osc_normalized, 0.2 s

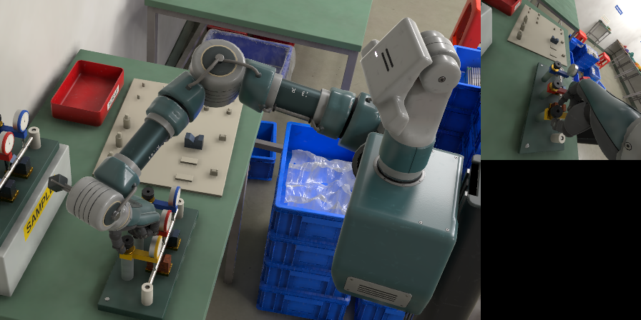R 492 33 129, 0 0 -100, -25 -97 0, 17, tips 15 24 124, 15 70 126, 6 42 72, -10 40 65, -21 39 59. Base. Camera 115 884 1183, 16 -73 -67, -95 -29 10

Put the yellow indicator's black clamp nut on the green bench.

[-0.002, 0.010, 0.000, 0.006, -0.004, -0.664, 0.65, 0.000, 0.000, 0.000, 0.000, 0.000, 0.000, 0.000, 0.003, 0.006, 0.000, 0.000, 0.000, 0.000, 0.000, 0.000, 0.000, 0.000, 0.000]
